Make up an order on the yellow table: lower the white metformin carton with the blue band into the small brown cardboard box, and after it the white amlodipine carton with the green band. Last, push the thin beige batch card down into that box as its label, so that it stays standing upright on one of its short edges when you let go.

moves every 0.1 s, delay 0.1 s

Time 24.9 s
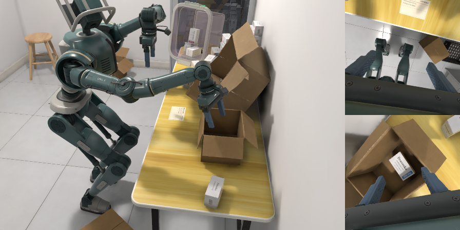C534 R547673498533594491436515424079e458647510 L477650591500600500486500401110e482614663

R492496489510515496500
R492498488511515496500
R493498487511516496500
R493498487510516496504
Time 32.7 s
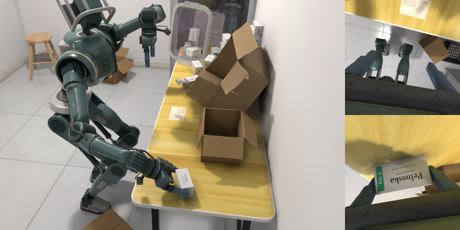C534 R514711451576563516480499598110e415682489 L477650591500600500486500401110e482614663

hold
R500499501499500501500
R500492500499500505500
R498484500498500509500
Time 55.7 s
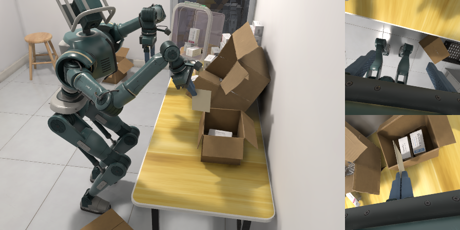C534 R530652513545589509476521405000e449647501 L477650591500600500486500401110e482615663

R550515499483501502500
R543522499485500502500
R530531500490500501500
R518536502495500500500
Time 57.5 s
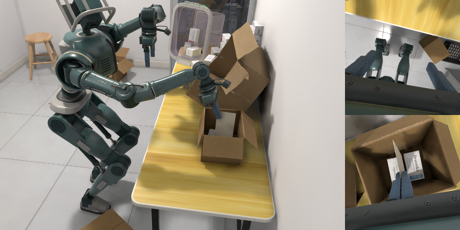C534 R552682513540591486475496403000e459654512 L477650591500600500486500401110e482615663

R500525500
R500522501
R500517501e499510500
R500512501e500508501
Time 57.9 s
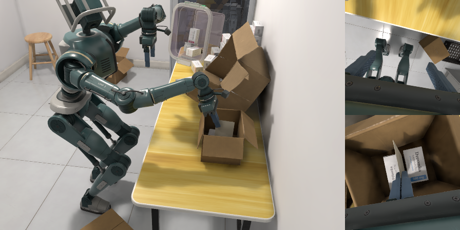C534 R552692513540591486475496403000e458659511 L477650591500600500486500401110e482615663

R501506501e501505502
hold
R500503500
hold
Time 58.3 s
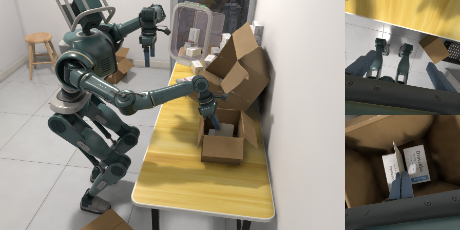C534 R552693513540590486475496403000e458660511 L477650591500600500486500401110e483614663

R500503500500500501524
hold
hold
hold
hold
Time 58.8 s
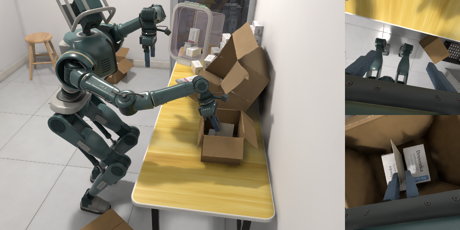C534 R552694513539591485475495403023e458660512 L477650591500600500486500401110e482615663

hold
R500498500
R498492501
R496484501
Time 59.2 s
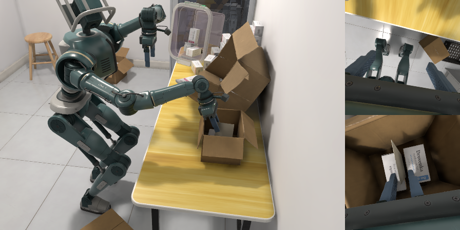C534 R552693513539591486475495403025e458660511 L477650591500600500486500401110e482614663

R493476502
R488471503500500500503
R479468506
R469468508500500500504
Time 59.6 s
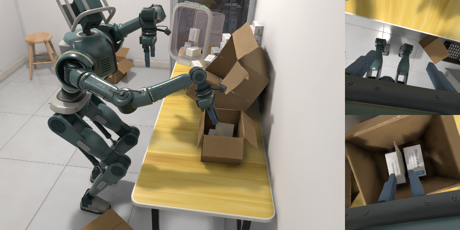C534 R547681515540591485475495403028e455656508 L477650591500600500486500401110e482614663

R463468510
R462468510
R464469510
R468473508500500501504e486486486
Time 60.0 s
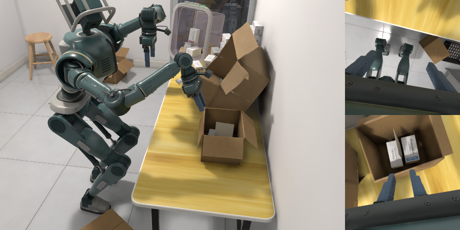C534 R531668519540590485475495403032e449653500 L477650591500600500486500401110e483615663

R475480506e489484488
R483486504e490486492
R492494503e495491496
R497498501
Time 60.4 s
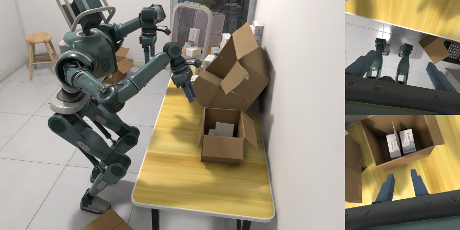C534 R523661521540591485475495403036e445647497 L477650591500600500486500401110e483615663

R500500500
hold
hold
hold
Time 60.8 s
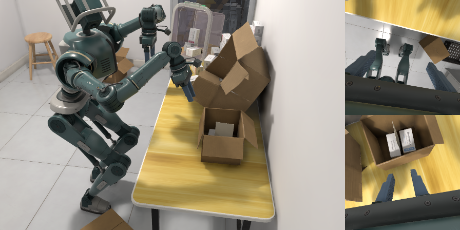C534 R523661521539591485475495403036e445647497 L477650591500600500486500401110e482615663

hold
hold
hold
hold
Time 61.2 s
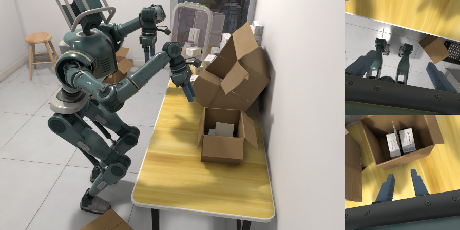C534 R523661521539591485475495403036e445647497 L477650591500600500486500401110e482615663

hold
hold
hold
hold
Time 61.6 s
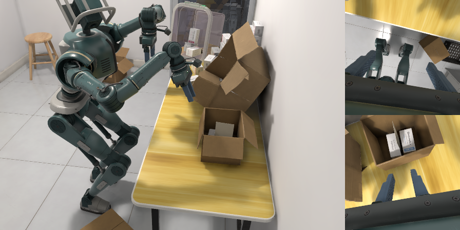C534 R523661521539591485475495403036e445647497 L477650591500600500486500401110e482615663

done
